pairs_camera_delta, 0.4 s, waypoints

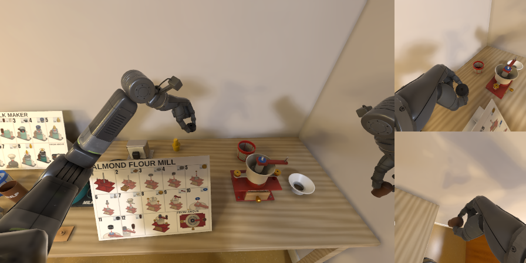R 508 146 435, -3 86 51, 97 15 -19, 13, tips 15 27 124, 15 64 125, 6 45 63, -10 42 56, -22 41 51. L -24 -21 573, 39 81 44, -40 58 -71, 18, tips 15 -24 124, 15 -69 126, 7 -45 63, -10 -43 56, -22 -42 51. Base. Camera 693, -1 -78 -63

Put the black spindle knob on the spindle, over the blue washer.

R: position x=-2 y=-1 z=+0 rotation rx=+0.0 ry=+0.0 rz=-0.1 grip=-13 thumb thumb_x=+2 thumb_y=+15 thumb_z=-4 index index_x=+2 index_y=-14 index_z=-4 middle middle_x=+0 middle_y=+0 middle_z=+0 ring ring_x=+0 ring_y=+0 ring_z=+0 little little_x=+1 little_y=-1 little_z=+1 | L: position x=-2 y=+0 z=+0 rotation rx=+0.0 ry=+0.0 rz=-0.1 grip=-15 thumb thumb_x=+1 thumb_y=-11 thumb_z=-3 index index_x=+1 index_y=+11 index_z=-3 middle middle_x=+0 middle_y=+1 middle_z=+0 ring ring_x=+0 ring_y=+1 ring_z=+0 little little_x=+1 little_y=+1 little_z=+1 | base forward=-22 left=-45 turn_left=-5.4
